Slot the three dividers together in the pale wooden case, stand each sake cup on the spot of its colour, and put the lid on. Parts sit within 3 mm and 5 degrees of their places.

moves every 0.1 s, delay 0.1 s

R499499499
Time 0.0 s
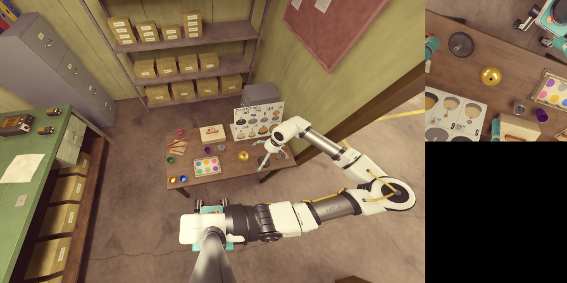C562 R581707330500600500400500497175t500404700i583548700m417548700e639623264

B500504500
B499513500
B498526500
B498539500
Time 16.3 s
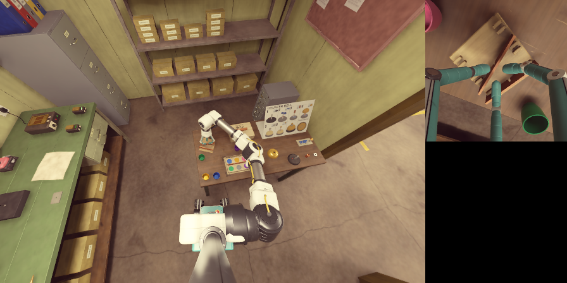C562 R492767388500600500511500401021t500483699i515509700m485509699e561693332

R500509499t500505500i496497500m503498500
R500519499
R500522499t500505500i496497500m503498500
R499516499t500505500i496497500m503498500
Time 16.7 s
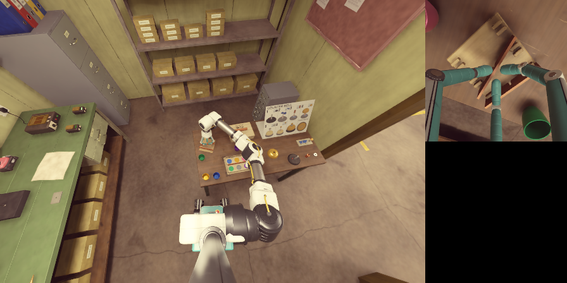C562 R492771388500600500511500401014t500487699i511507700m488507699e561694331

Rt500505500i496498500m503498500
Rt500505500i495498500m503498500
R499500499t500499500i500500499m504498500
Ri501500499
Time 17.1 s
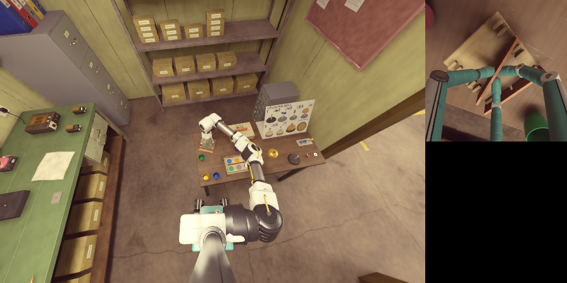C562 R492774389500600500511500401007t500491700i508506700m491506700e560696331

Rm504497500
Rm504497500
Rm504497500
R499498499t500504499i497498499m504497498
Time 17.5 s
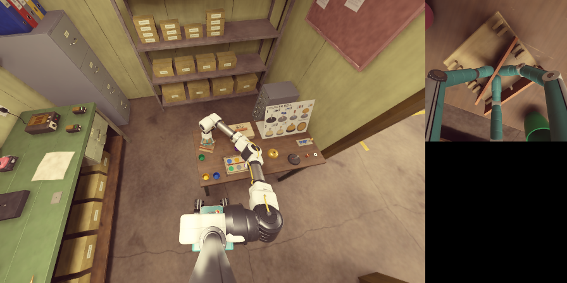C562 R492774389500600500511500401006t500489700i509506699m494504700e560696331

R500490498t500510496i490494496m511493494
R504481496500501500500t500516494i483490493m518489491
R518476488500508500500t500516493i482489492m519488490
R534478479500517500500
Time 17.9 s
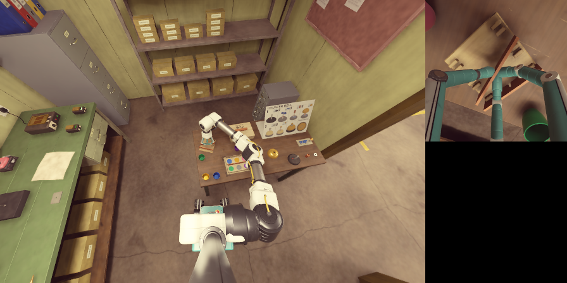C562 R494770387500600500509500400000t500492698i505504698m497504699e564695331

R547484472499527499500t500515494
R553488468499533499500m518487490
R555492466498537498500
R555494466498538498500
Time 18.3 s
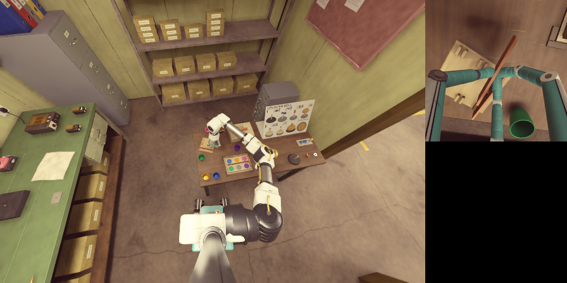C562 R511765377501600499473500404000t500492698i505504698m497504699e583697325

R555495466498539498500e550510471
R555495466498539498500
R555495466498539498500
R555495466498539498500
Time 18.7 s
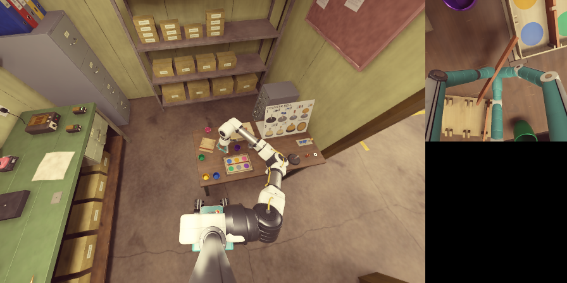C562 R528764367502600497437499422000t500492698i505504698m497504699e596700317

R555496466498539498500
R555496467498539498500
R554497468498535498500
R550499469499530499500
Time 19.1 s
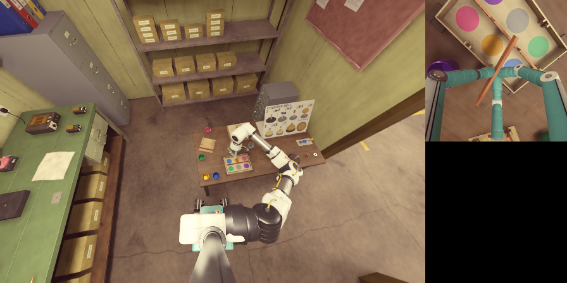C562 R549763354501600495407499464000t500492698i505504698m497504699e616699301

R540503475499520499500
R528505481499511499500
R514505490
hold
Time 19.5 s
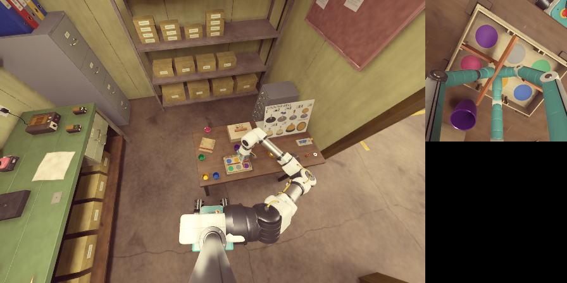C562 R560765348501600494402500481000t500492698i505504698m497504699e624697292

hold
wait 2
R500502500500501500500
R500505500500503500500
R500507501
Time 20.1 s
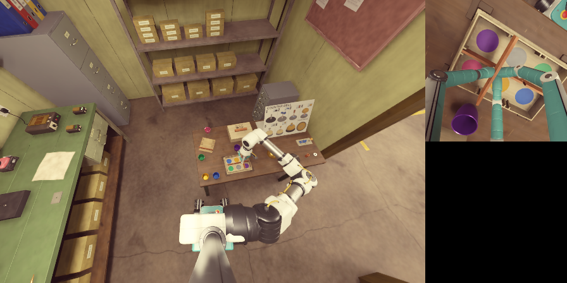C562 R561766347501600493402500482000t500492698i505504698m497504699e624697291

R499506501
R499504501
R498503500501500500500
R499503498503500500500
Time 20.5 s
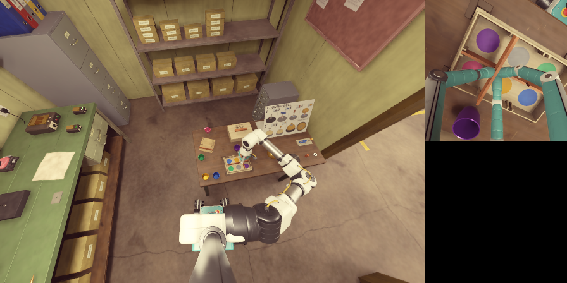C562 R561768348501600493401500484000t500492698i505504698m497504699e624698291

R499504497505500501500
R500505497505500501500t500514495i483490492m517486491
R500505497504500501500
R499504498
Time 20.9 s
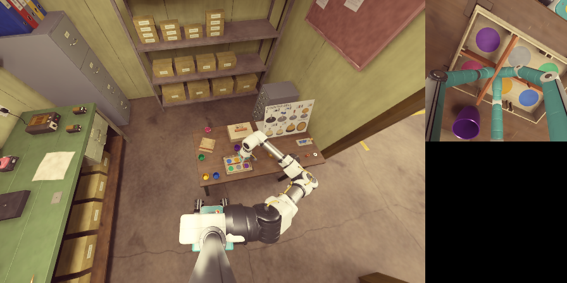C562 R561769348500600498401500484000t500492698i505504698m497504699e626698289

hold
hold
hold
Rt500511496i488492494m513489493
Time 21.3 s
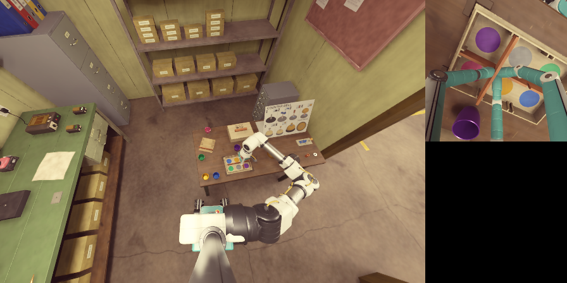C562 R561770348500600499401500484000t500492698i505504698m497504699e626698288

R499499499t500504499i496497498m505496498
Rt500499500i501500500m499500500
Rt500499500i501501500m499501500
R499498498t500499500i501501500m498501500
R499496498t500498500i502501500m498501500
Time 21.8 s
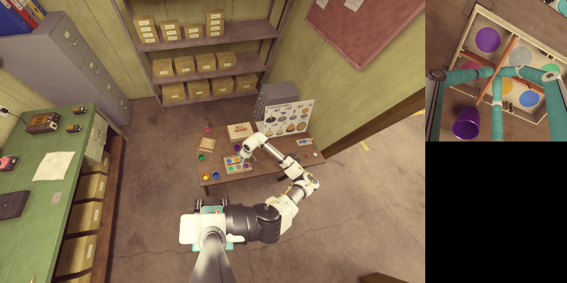C562 R561770348500600499401500484004t500490699i507505698m495505699e626698288

R499491499501499500500t500494500i505502500m493503500
R500486499501498500500t500493500i506503501m491504500
R502484499t500496500i505502501m493503500
R504486500
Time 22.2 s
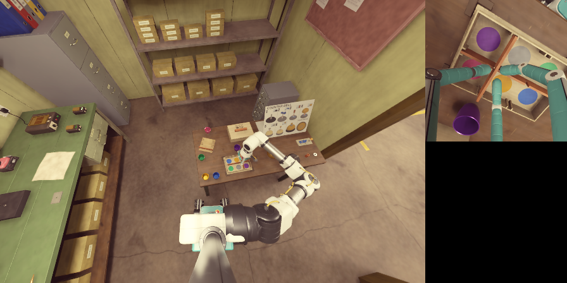C562 R561767348500600500401500483018t500483699i512508698m488508699e627697288

R506491501500499500500t500500501i502501501
R506497501m499500501
R505504500
R502508500
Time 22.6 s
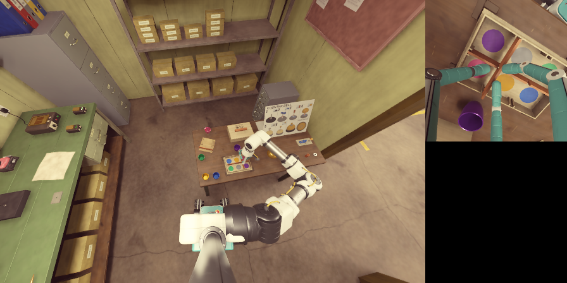C562 R563765348500600500402500482021t500483700i514509700m485509699e628695287

R500511499
R499511499
R499513499
R499512499m500499500
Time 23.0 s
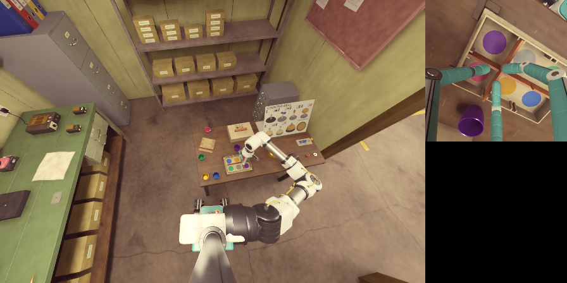C562 R564769348500600500402500482021t500483700i515508699m485509700e628696287

R499509499i501500500m499499500
hold
hold
R498494499
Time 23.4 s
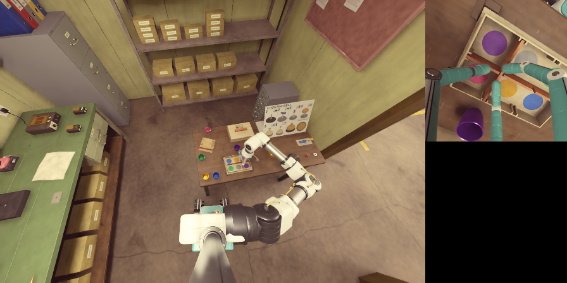C562 R564771349500600500402500482021t500483699i515509699m485509699e628697287

R494485500500499500500t500499500
R481478506500494500500
R467478511500489500500
R457483515500483499500m500501500
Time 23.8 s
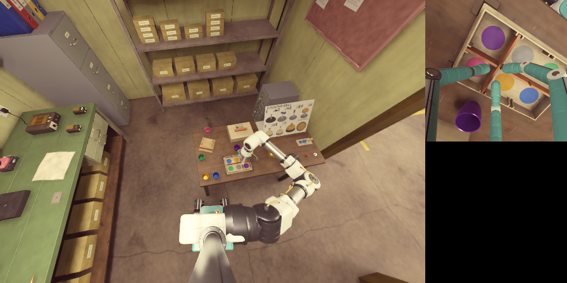C562 R558765351499600500403499476022t500482699i515508699m485508700e624697291

R453489517500480499500
R452494517500478500500
R452496517500478500500
R453498517501478500500
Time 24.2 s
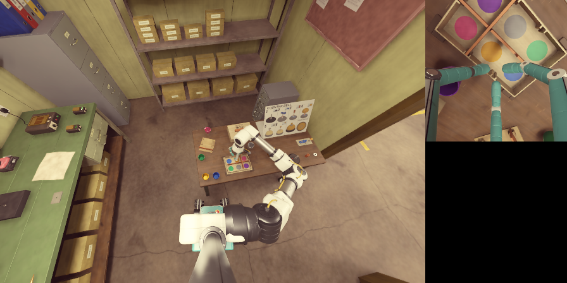C562 R545763356500600500410500456022t500482699i515508699m485509700e616700300

R453498517501478500500
R453499517501478500500
R453498517500478500500
R453499517500477500500
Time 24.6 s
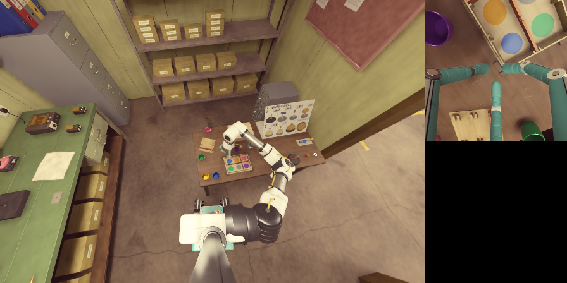C562 R527763363500600500427500431022t500482699i515508699m485509700e600701313

R453499517501477500500
R453499517501478500500
R453499516501478500500
R453499517501478500500
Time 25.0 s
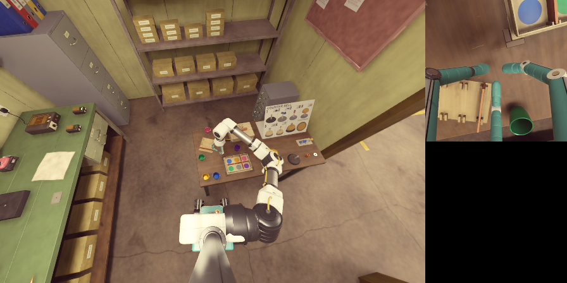C562 R513763368500600500446500416022t500482699i515508699m485509700e590701320

R453500517501478500500
R453503517500480500500
R454505516500482500500
R462509513501488501500
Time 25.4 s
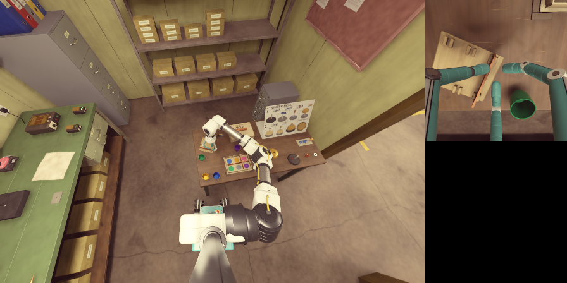C562 R496764375501600499471500404022t500482699i515508699m485509700e571698328

R472511510501494501500
R485509504
hold
hold
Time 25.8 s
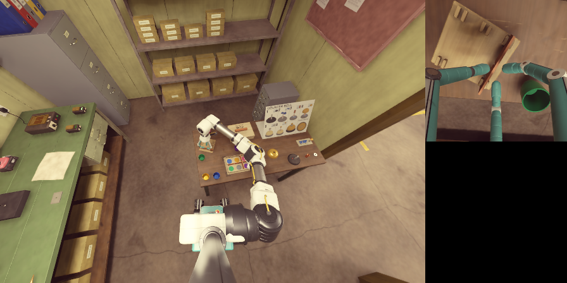C562 R489767378500600500476500403022t500482699i515508699m485509700e564698329

hold
hold
R499510499t500505500i496498500m504497500
R500520499
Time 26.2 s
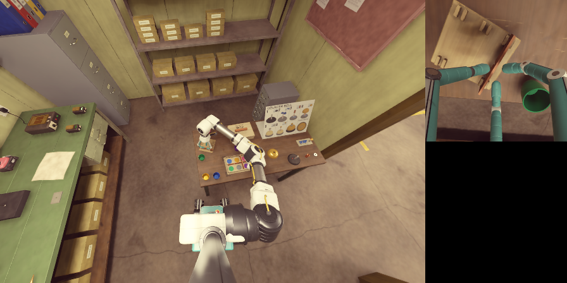C562 R489768378500600500476500403020t500483699i515508699m485508700e564698329

R500522499t500505500i496498500m504497500
R499515500t500505500i496498500m505498500
R499508499t500505500i496498500m505498500
Rt500505500i496498500m505498500
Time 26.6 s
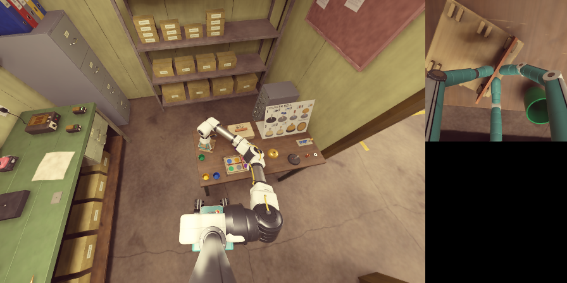C562 R489774378500600500476500403007t500490700i509505699m492505700e564701328

Rt500499500i500499500m505497500
Rt500499500i501500500m505496500
R499500499t500504498i496498498m503497498
Rt500512496i488493495m510493494
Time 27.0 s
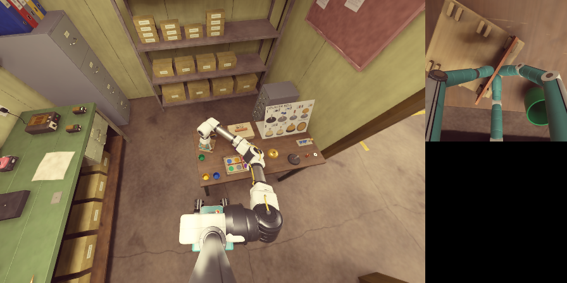C562 R489775378500600500476500403005t500489700i509505700m495504700e564701328

Rt500517494i481489492m517489491
R499497499t500518493i481488491m520487490
R500490499m519487490
R502481497
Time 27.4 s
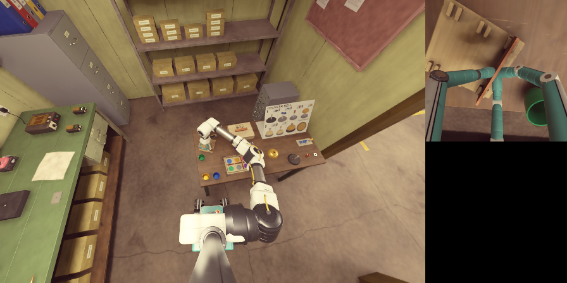C562 R489774378500600500476500403000t500493699i505504698m496504699e564701328

R513477491500505499500
R524479484500511499500
R532484481499517499500
R534489479499520499500
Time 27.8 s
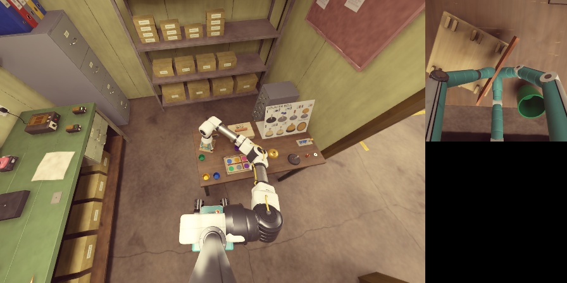C562 R496767374500600500466500406000t500493699i505504698m496504699e572700327

R533493480498521499500
R533495479498522499500
R532495480499522499500
R533496479499522499500
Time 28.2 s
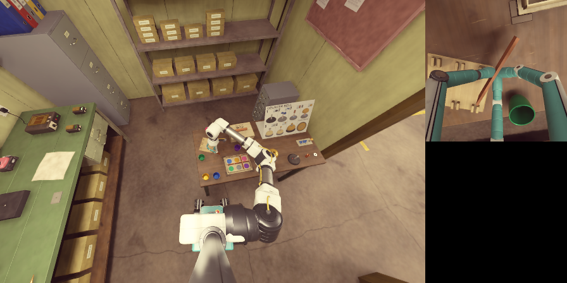C562 R507765367501600499443499418000t500493699i505504698m496504699e583701323

R533496480499522499500
R533496480498522499500
R533496480498521498500
R532496479498521498500
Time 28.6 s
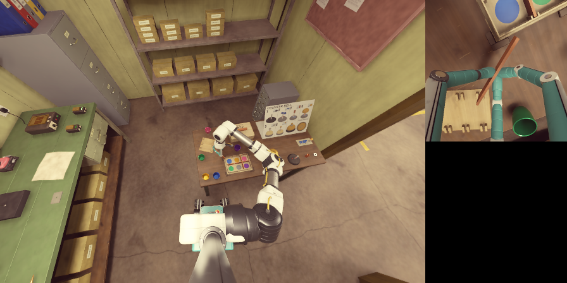C562 R519764360501600497424499436000t500493699i505504698m496504699e594703317

R532497480499521499500
R533497480499522499500e534494481
R533497480499522499500e535491480
R533497479499522499500
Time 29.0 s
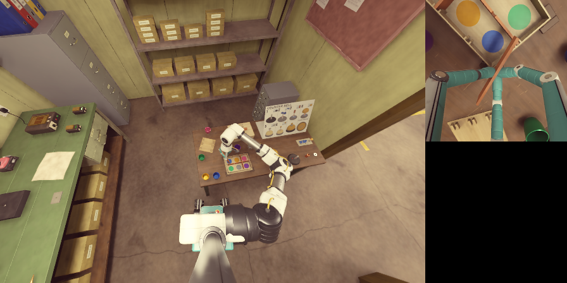C562 R531763353501600496409499457000t500493699i505504698m496504699e605702310

R534498479499521499500
R534500478498519499500
R530503481498513499500
R523505485499507499500
